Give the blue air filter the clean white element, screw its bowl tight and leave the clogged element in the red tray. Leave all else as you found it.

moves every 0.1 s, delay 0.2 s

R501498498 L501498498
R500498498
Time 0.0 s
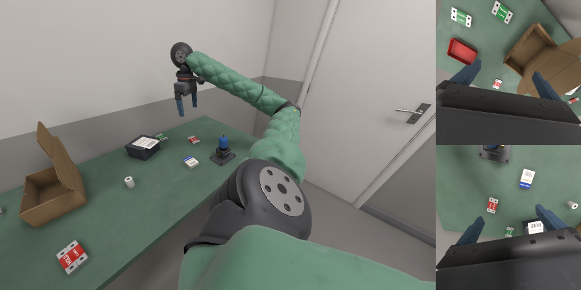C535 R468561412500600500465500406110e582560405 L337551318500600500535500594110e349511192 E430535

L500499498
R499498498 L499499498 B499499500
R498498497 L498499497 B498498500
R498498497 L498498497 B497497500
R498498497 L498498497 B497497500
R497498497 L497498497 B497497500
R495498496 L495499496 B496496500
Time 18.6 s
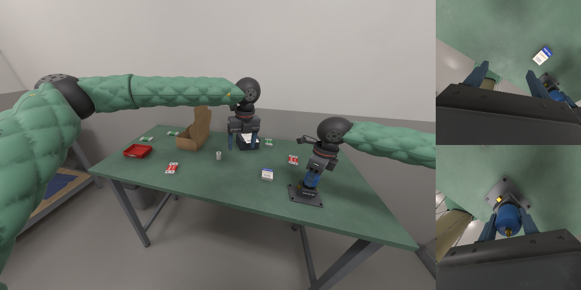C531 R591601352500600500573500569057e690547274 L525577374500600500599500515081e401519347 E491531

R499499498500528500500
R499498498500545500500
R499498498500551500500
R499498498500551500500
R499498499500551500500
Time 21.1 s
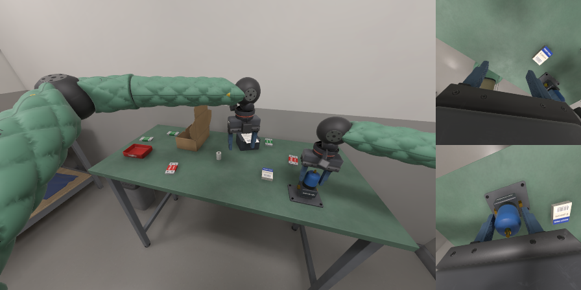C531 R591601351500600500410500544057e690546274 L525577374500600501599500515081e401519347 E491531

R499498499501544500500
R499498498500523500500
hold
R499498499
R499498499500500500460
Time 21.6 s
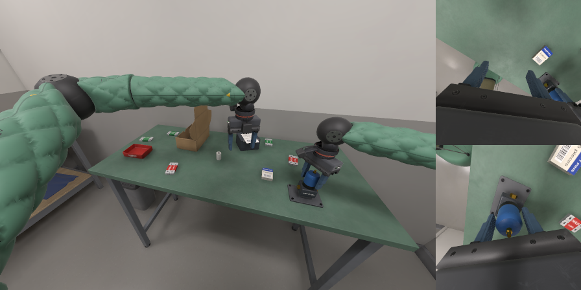C531 R591601351500600500469500595057e690547274 L525577374500600501599500515081e401519347 E491531

R499498499500500500460
R499499499500500500460
R499499499500500500460
R499499498500499500490
R499499498500499500490
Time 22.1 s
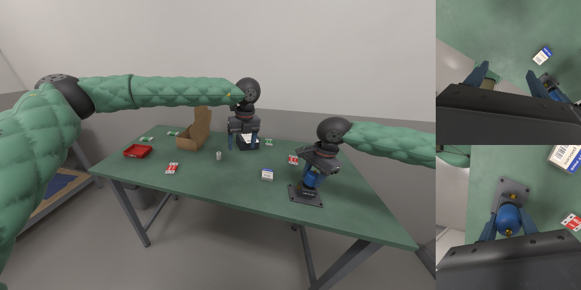C531 R591601351500600500470500595046e690546274 L525577374500600501599500515081e401519347 E491531

R499499498500492500490
R499499498500472500500
R499498498500456500500
R499498498500451500500
R499498498500450500500
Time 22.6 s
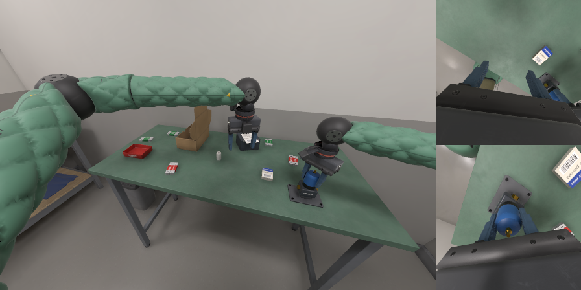C531 R591601351500600500436500577046e690546274 L525577374500600501599500515081e401519347 E491531

R499498499500449500500
R499498499500449500500e500500503
R499498499500449500500
R498498499500450500500
R498498499500450500500
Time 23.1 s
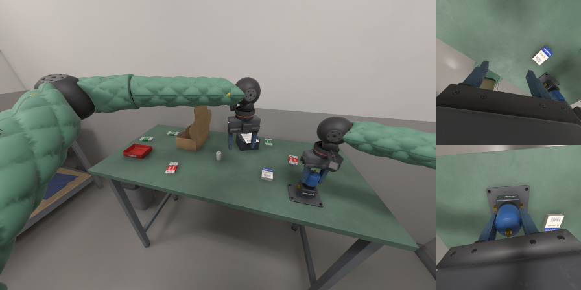C531 R591601351500600500400500491046e690547274 L525576374500600501599500515081e401519347 E491531

R498498499500449500500
R498498499500449500500
R498498498500449500500
R497498498500448500500
R497498498500449500500e499501505
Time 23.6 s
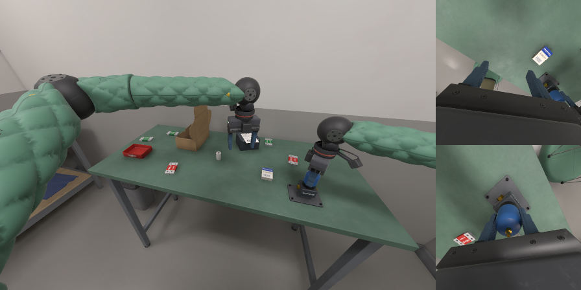C531 R591601351500600500450500413046e690546273 L525576374500600501599500515081e401519347 E491531

R497499498500450500500
R497499498500447500500
R497498497500449500500
R497498497500450500500
R497498497500448500500
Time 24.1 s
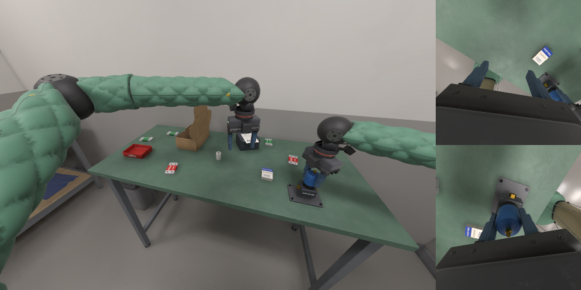C531 R591601351500600500543500410046e690547273 L525577374500600501599500515081e400519346 E491531

R497498497500449500500
R497498497500449500500
R497498497500449500500
R498498497500449500500
R498498496500450500500
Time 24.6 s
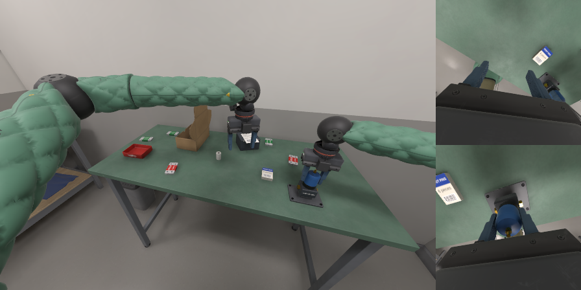C531 R591601351500600500597500476046e690546273 L525576374500600501599500515081e400519346 E491531

R498498496500448500500e499501504
R498498497500457500500
R499499497500478500500
R499499497500493500500
hold
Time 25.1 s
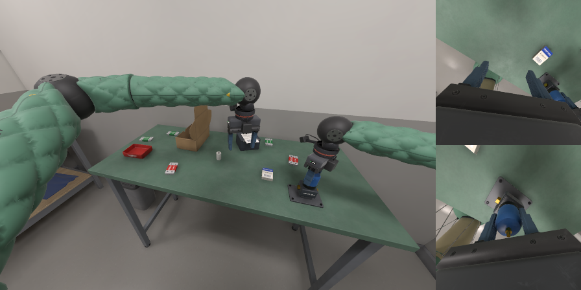C531 R591601351500600500581500558046e690547273 L525577374500600501599500515081e401519346 E491531

hold
R500498499500500500500
hold
hold
hold
R500499499500500500500
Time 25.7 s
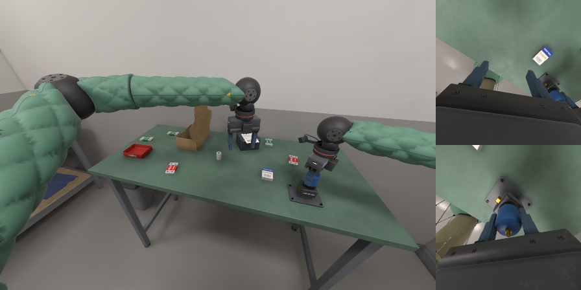C531 R591601352500600500579500561046e690547274 L525577374500600501599500515081e401519347 E491531

hold
hold
hold
R500499499500501500512
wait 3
R498497499500502500500
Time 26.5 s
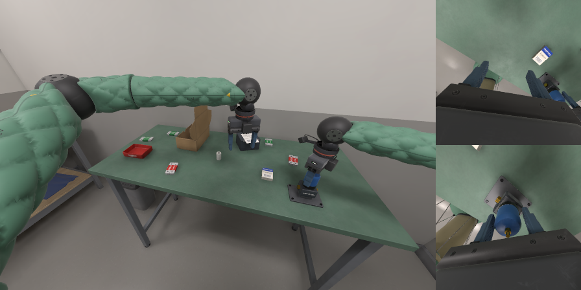C531 R591601352500600500580500560058e690547274 L525577374500600500599500515081e401519347 E491531

R498497498500518500500
R498498497500537499500
R499499497500547499500
R499499498500549500500
R499498498501550500500
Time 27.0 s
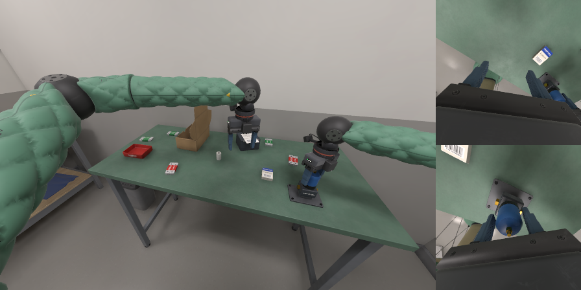C531 R591601351500600500596500527058e690546274 L525577374500600501599500515081e401519347 E491531

R500498498500550500500
R499498499500550500500
R499498499500551500500e499499504
R499499499500550500500
R499499499500551500500
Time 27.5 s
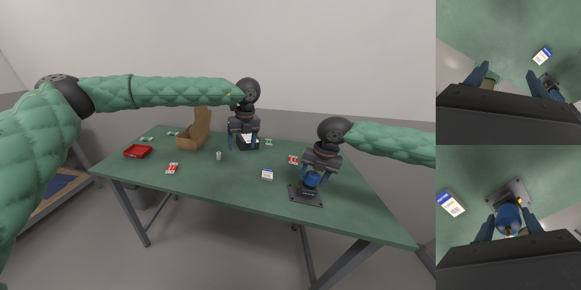C531 R591601351500600500571500429058e690547274 L525577374500600501599500515081e401519347 E491531

R499497499500551500500
R499498498500551500500
R499499498500551499500
R499498499500551500500
R499498499500550500500e500500503
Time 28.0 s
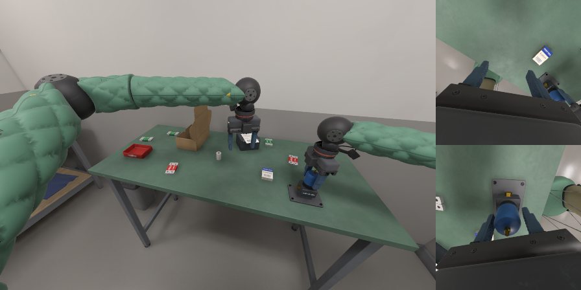C531 R591601351500600500490500400058e690546273 L525577374500600501599500515081e401519347 E491531

R500499499500550500500
R500499499500551500500
R499498499500552500500
R499498498500550500500
R499498499500550500500
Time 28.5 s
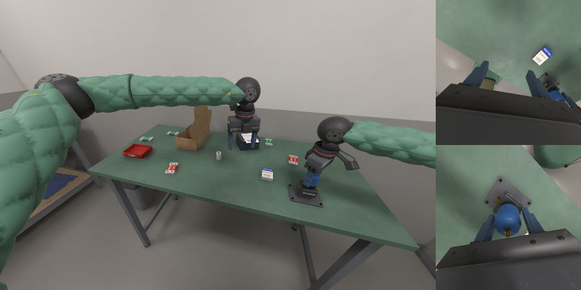C531 R591601351500600500412500452058e690546274 L525576374500600501599500515081e401519347 E491531

R499498499500551500500
R499498499500550500500e499501505
R499498498500551500500
R499499498500554500500
R499498499501553500500
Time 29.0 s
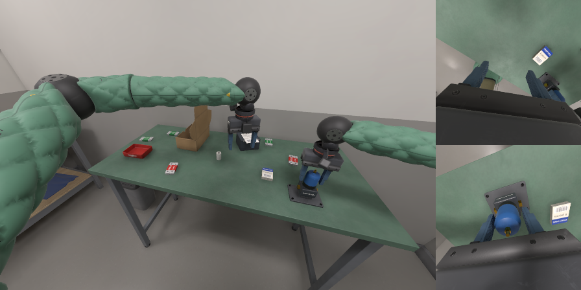C531 R591601351500600500409500542058e690546274 L525577374500600501599500515081e401519347 E491531

R499498499500549500500
R499499498500535500500
R499499499500515500500
R500498499
R500498499500500500460
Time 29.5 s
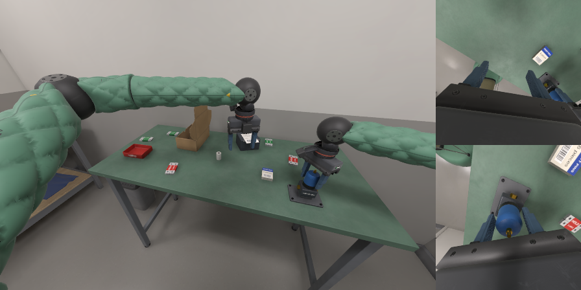C531 R591601351500600500470500595058e690547274 L525577374500600501599500515081e401519347 E491531

R499498499500500500460
R499498499500500500460
R499498499501500500460
R499498498501499500490
R499498498500484500490
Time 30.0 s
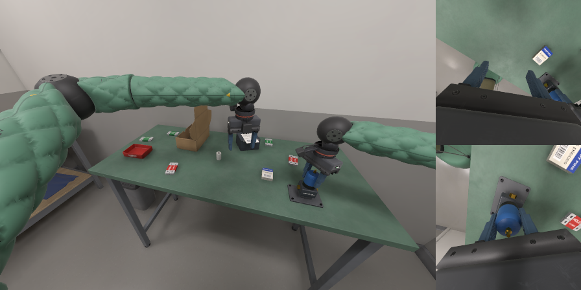C531 R591601351500600500471500596045e690547274 L525577374500600500599500515081e401519347 E491531

R499498498500464500490
R499498498501452500500
R499498498500450500500
R499498498500448500500
R499498499500449500500
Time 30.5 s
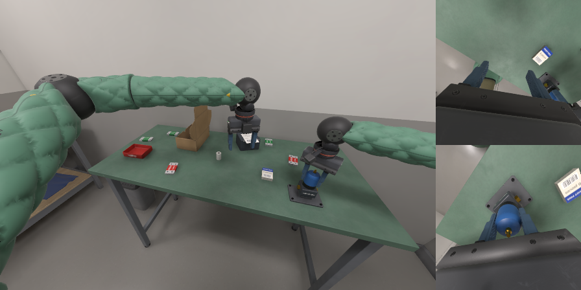C531 R591601351500600500425500566045e690546274 L525577374500600501599500515081e401519347 E491531

R499498499500449500500e499501505
R498498499500448500500
R498498499500447500500
R498498499500449500500
R498498499500449500500
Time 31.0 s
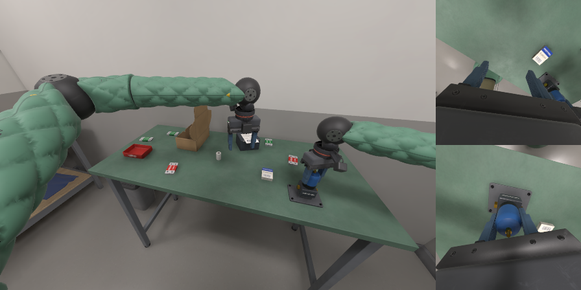C531 R591601351500600500406500466045e690547274 L525577374500600501599500515081e401519347 E491531

R498498498500449500500
R498498498500449500500
R497498498500449500500
R497498498500449500500
R497498498500449500500
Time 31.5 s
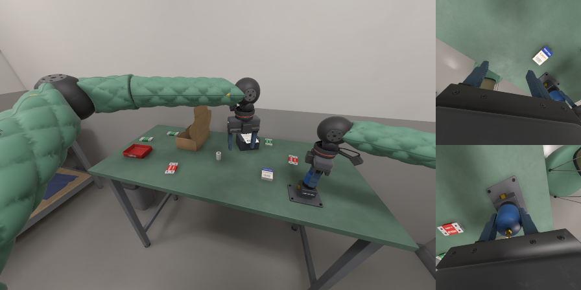C531 R591601351500600500475500403045e690546274 L525577374500600500599500515081e401519347 E491531

R497498498500448500500
R497498498500450500500e500500503
R497498497500449500500
R497498497500448500500
R497498497500450500500
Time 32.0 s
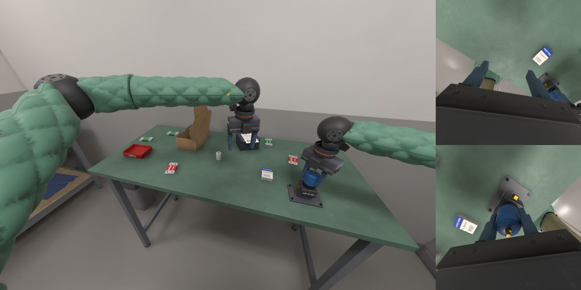C531 R591601352500600500558500419045e690546274 L525577374500600501599500515081e400519346 E491531

R497498497500449500500
R498498497500449500500
R498498497500449500500
R498498497500449500500e499500504
R498498497500449500500
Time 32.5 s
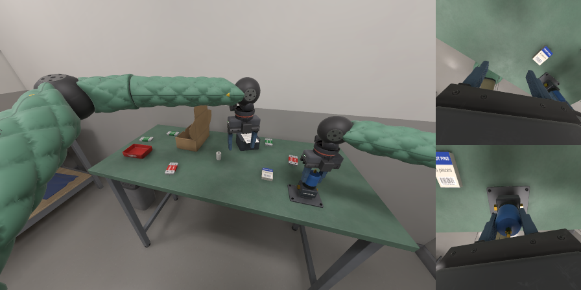C531 R591600351500600500599500512045e690546273 L525577374500600501599500515081e401519346 E491531

R498498497500463500500
hold
R499498497500497500500
hold
hold
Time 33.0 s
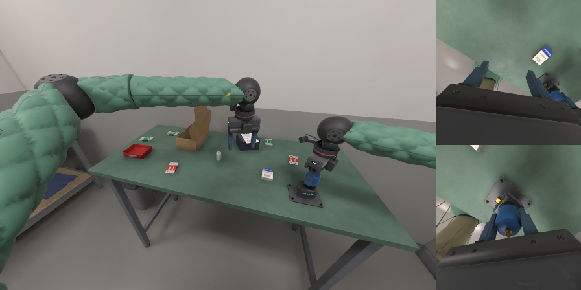C531 R591601351500600500580500560045e690547273 L525577374500600500599500515081e401519346 E491531

R499498499
hold
hold
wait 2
R500498498500500500513
hold
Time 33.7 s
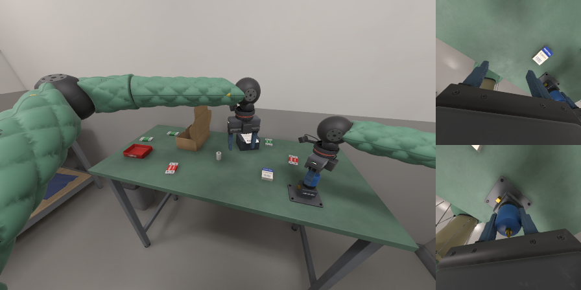C531 R591601352500600500580500560045e690547274 L525577374500600501599500515081e401519347 E491531

hold
hold
R499499499500512500500
R498499498500531499500
R498498498500545499500
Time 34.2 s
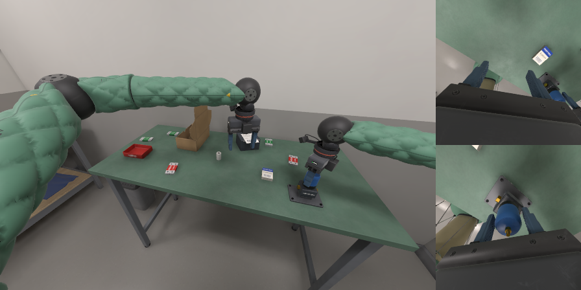C531 R591601352500600500581500558058e690547273 L525577374500600501599500515081e401519347 E491531

R498497498500549500500
R499498498500550500500
R500499498500551500500
R500498499501550500500
R499498499500552500500
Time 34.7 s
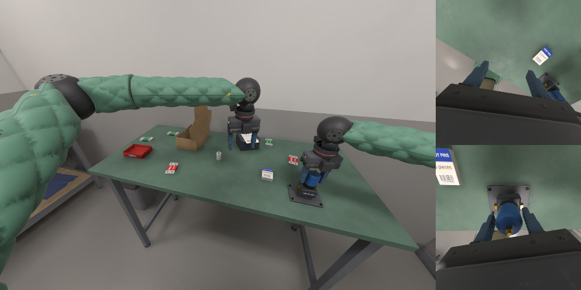C531 R591600351500600500597500476058e690546274 L525577374500600501599500515081e401519347 E491531

R499498499500552500500e499498504
R499498499500551500500
R499499498500550500500
R499498499500550500500
R499498499500550500500
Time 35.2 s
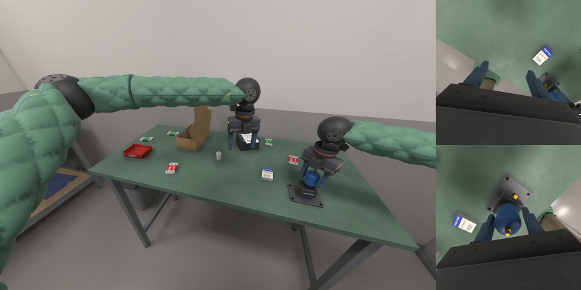C531 R591600351500600500534500406058e690546273 L525577374500600500599500515081e401519347 E491531

R499498499500550500500e499499504
R499499499500550500500
R499499498500551500500
R499497499500550500500
R499498499500551500500
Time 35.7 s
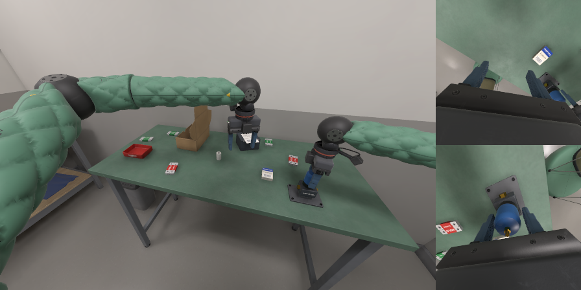C531 R591601351500600500449500414058e690546274 L525577374500600501599500515081e401519347 E491531

R499499499500551500500
R499498498500551500500e499500504
R500498498500550500500
R500499498500551500500
R499498499500551500500
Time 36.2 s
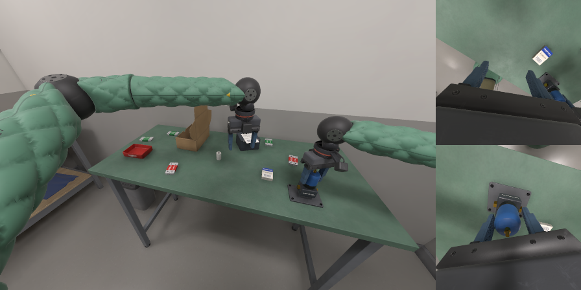C531 R591600351500600500400500492058e690546274 L525577374500600501599500515081e401519347 E491531

R499498499500550500500
R499498499500551500500
R499498499500551500500
R499499499500541500500
R499498499500520500500
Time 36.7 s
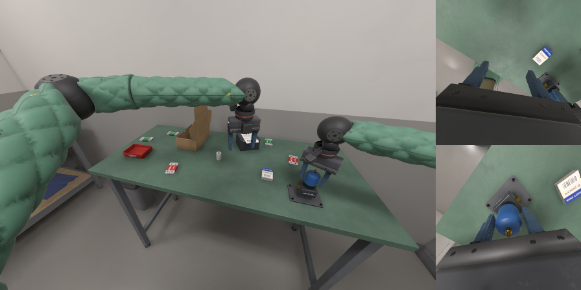C531 R591600351500600500446500584058e690546274 L525577374500600501599500515081e401519347 E491531

hold
hold
R499499498501500500460
R499499498501500500460
R499498499500500500460
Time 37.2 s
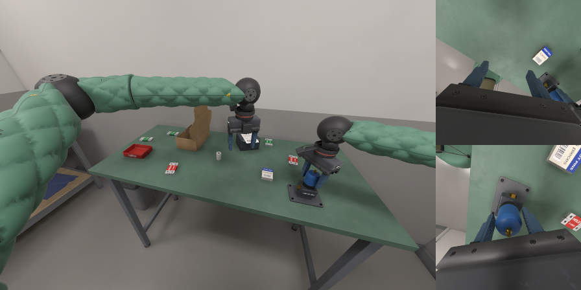C531 R591600351500600500470500596058e690546274 L525577374500600501599500515081e401519347 E491531

R499498499500500500460
R499498498500500500490
R500498498500500500490
R500498498500490500490
R499498498500470500500e499500504
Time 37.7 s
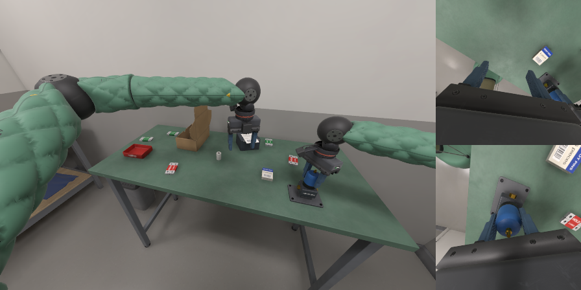C531 R591601351500600500471500596046e690546273 L525577374500600500599500515081e401519347 E491531

R499498498500455500500
R499498498500449500500
R499498498500449499500
R499498499500449500500
R499497499500448500500
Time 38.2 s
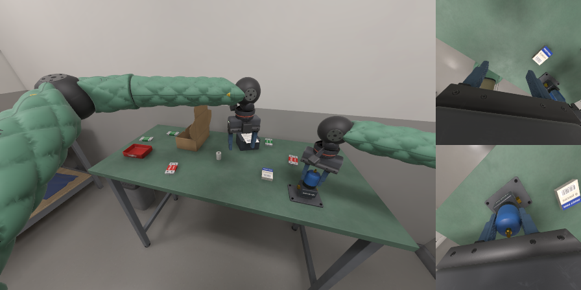C531 R591600351500600500412500547046e690546273 L525576374500600501599500515081e401519347 E491531

R499497499500448500500
R499497499500449500500
R498497499500449500500e499499505
R498497499500449500500
R498497499500449500500
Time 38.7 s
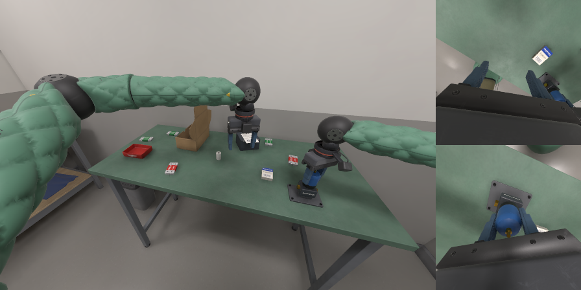C531 R591600351500600500407500463046e690546273 L525576374500600501599500515081e401519347 E491531

R498497499500450500500
R497497498500449500500
R497497498500448500500
R497497498500448500500
R497497498500449500500
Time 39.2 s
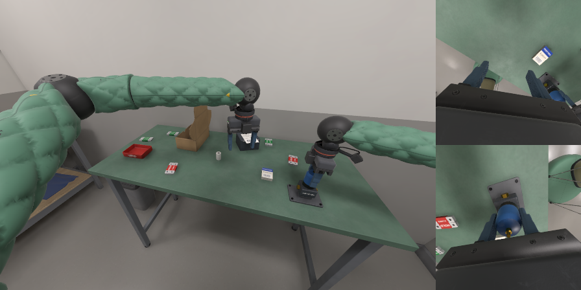C531 R591600351500600500478500402046e690546273 L525577374500600500599500515081e400519346 E491531

R497497498500449500500e500499503
R497497497500449500500
R497497497500448500500
R497497497500448500500
R497497497500449500500
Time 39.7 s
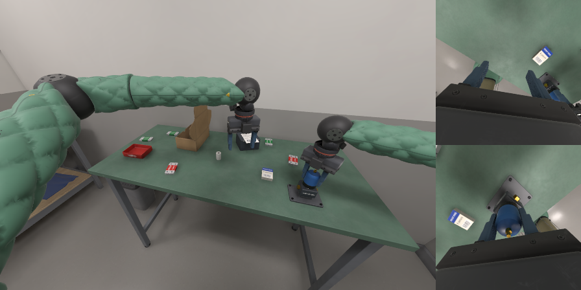C531 R591600351500600500569500427046e690546273 L525577374500600500599500515081e400519346 E491531

R497497496500450500500
R498497496500450500500e499500503
R498497496500449500500e499501503
R498497496500449500500e499499503
R498496497500459500500e499497503
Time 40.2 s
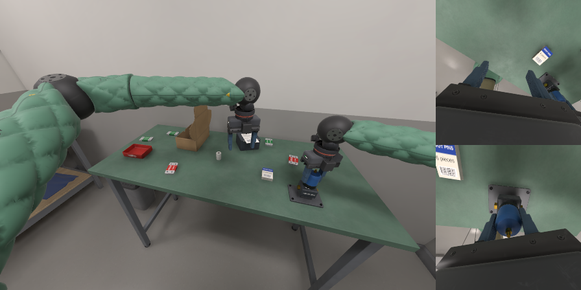C532 R591600351500600500599500515046e690546273 L525577374500600500599500515081e401519346 E491531

R499495497499479500500e499498504
R499495497
hold
hold
hold
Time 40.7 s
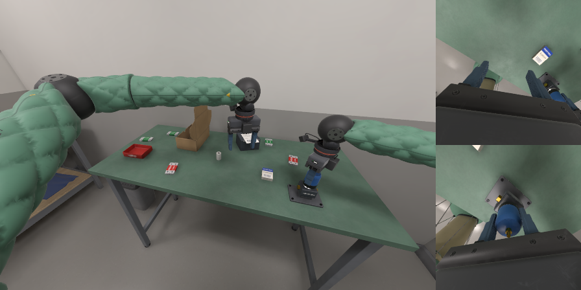C531 R591599351500600501580499560046e690547273 L525577374500600501599500515081e401519347 E491531

R499487498
R500474499 L501499498500500500497
R503463500 L513499494
R509458500499501500500 L527499489
R524470503500505500500 L539499485
R539485506500510500500 L545500483500500500497
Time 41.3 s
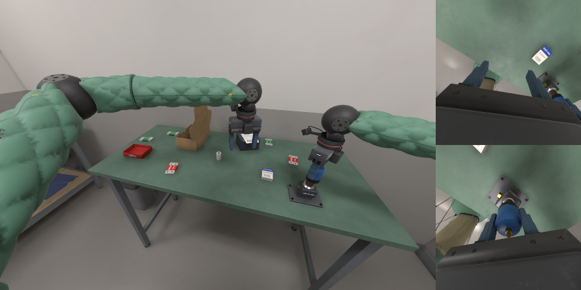C531 R592590351500600500581500559046e690545273 L528577373500600500599500515078e404519347 E491531

R546494506500511500500 L548500482
R546497506500510499500 L546500482e548499506
R545497507500510499500 L545500482
R546497507500511499500 L546499481500501499496
R546498507500511499500e501516485 L546499482
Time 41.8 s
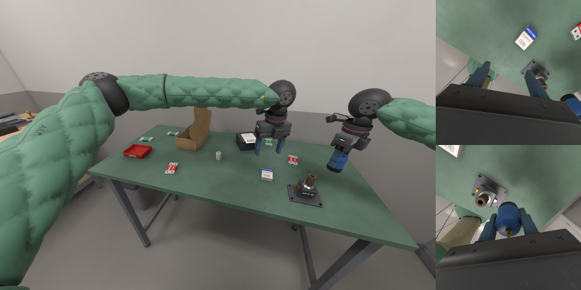C531 R611581355499600500589501546046e692557263 L551578365500600500599500515075e425518351 E491531

R547498507500511499500e501513486 L547500482500500500500
R547499507500510499500e501512487 L547500482
R545499507501510499500 L546502482501500500496
R536497506501508499500 L537510485
R525497504500506499500 L526520489500500499500
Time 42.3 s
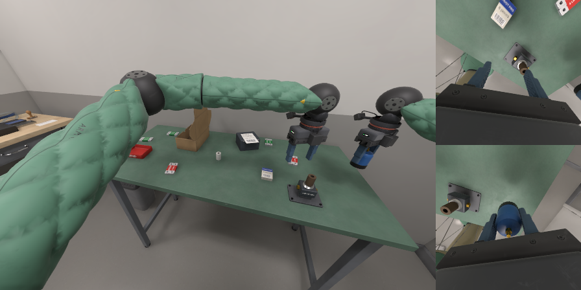C531 R637582359499600499596501527046e692569254 L578578356499600499599501515071e451517351 E491531

R512498502 L512524495
L503523498
L499513499
hold
hold
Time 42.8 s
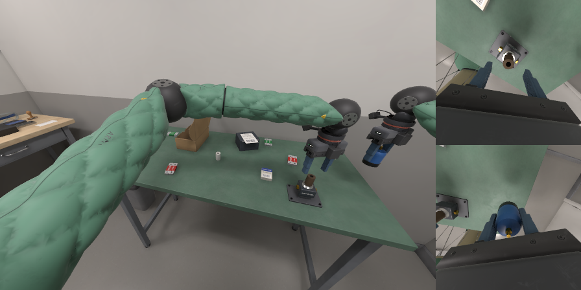C531 R649582361500600500598500519046e691572252 L590589352500600500599500515067e463523351 E491531

hold
L499510499500500500487
L499522499500500500477
L499524499
L500520499
